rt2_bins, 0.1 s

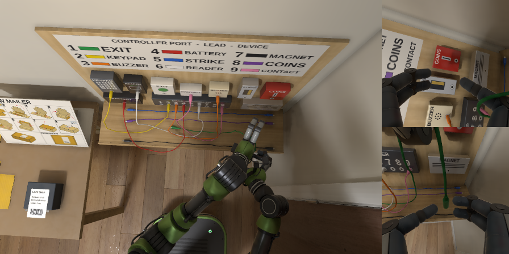R 551 -252 173, 86 -11 -50, -4 -99 16, 25, tips 0 -21 129, 12 20 130, -12 20 130. L 626 -239 327, 88 -44 -14, -20 -9 -98, 48, tips 0 33 130, 12 -32 131, -12 -32 131. Base. Camera 394 -37 1268, 22 3 -98, 5 -100 -2

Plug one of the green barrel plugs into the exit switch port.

0 131 128 128 127 128 128 203 128 128 128 128 128 128 128 128 128 128 128 128 128 128 128 158 128 128 128 128 128 128 128 128 128 128 128 128
